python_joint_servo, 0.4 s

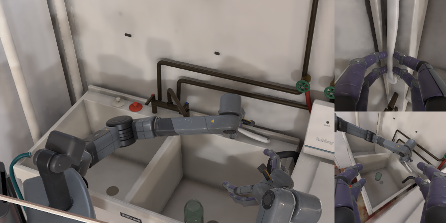R joints 60 42 -23 104 120 -84 36, 618 -36 619, -5 91 -41, 93 20 32, 138, tips 22 -79 176, 22 78 176, -22 78 176, -22 -78 176. L joints 66 45 -58 86 38 -103 68, 790 452 356, 27 46 -85, -67 -55 -51, 11, tips 22 14 176, 22 -16 176, -22 -16 176, -22 15 175. Torso joints 463. Camera 119 -934 1699, 21 75 -63, 95 -32 -6
right.servo_j([1.047, 0.737, -0.403, 1.824, 2.086, -1.472, 0.636])
right.gripper.move(0.138)
right.move_thumb(0.022, -0.079, 0.176)
right.move_index(0.022, 0.078, 0.176)
right.move_middle(-0.022, 0.078, 0.176)
right.move_ring(-0.022, -0.078, 0.176)
left.servo_j([1.151, 0.793, -1.009, 1.504, 0.661, -1.790, 1.194])
left.gripper.move(0.011)
left.move_thumb(0.022, 0.014, 0.176)
left.move_index(0.022, -0.016, 0.176)
left.move_middle(-0.022, -0.016, 0.176)
left.move_ring(-0.022, 0.015, 0.175)
torso.move(0.463)

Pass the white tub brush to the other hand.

right.servo_j([1.030, 0.730, -0.431, 1.826, 2.072, -1.408, 0.778])
right.gripper.move(0.109)
right.move_thumb(0.022, -0.066, 0.176)
right.move_index(0.022, 0.062, 0.176)
right.move_middle(-0.022, 0.062, 0.176)
right.move_ring(-0.022, -0.062, 0.176)
left.servo_j([1.155, 0.809, -0.993, 1.537, 0.670, -1.818, 1.192])
left.gripper.move(0.000)
left.move_thumb(0.022, 0.008, 0.173)
left.move_index(0.022, -0.005, 0.172)
left.move_middle(-0.022, -0.006, 0.172)
left.move_ring(-0.022, 0.006, 0.172)
